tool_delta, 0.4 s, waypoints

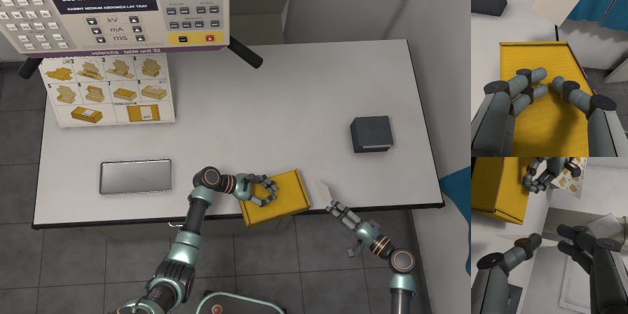R 303 1243 276, -70 23 68, -27 -96 4, 19, tips 0 -18 146, 12 17 147, -12 18 146. L 130 1346 353, 88 47 -5, 1 -12 -99, 5, tips 0 12 145, 12 -11 147, -12 -9 146. Base. Camera 2234, 1 94 33, 100 -1 0

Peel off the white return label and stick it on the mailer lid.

R475511523500500500501t500499500i500500500m500500500 L500469497494498503505t500500500i500500500m500490503 B500500500
